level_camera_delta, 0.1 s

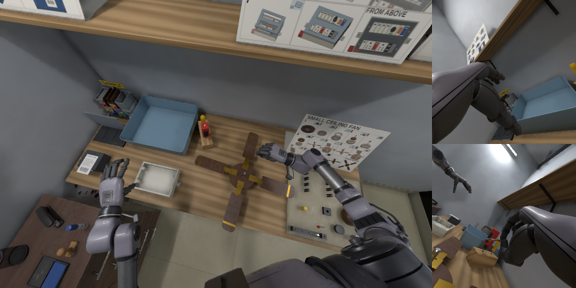R 214 706 261, -76 57 31, -53 -82 22, 0, tips 15 38 108, 21 50 110, 5 44 66, -12 41 60, -27 39 53. L -355 587 128, -10 71 70, 10 71 -70, 96, tips 15 12 123, 26 -105 124, 5 -106 125, -16 -106 122, -40 -102 103. Base. Head -18 66. Camera 915, 0 91 41, 100 0 0

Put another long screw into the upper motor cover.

R498501500503499499501t501504498i500497498m500500501r500500501l500500500 Lt500500500i500500500m500500500 B500500500 E501500
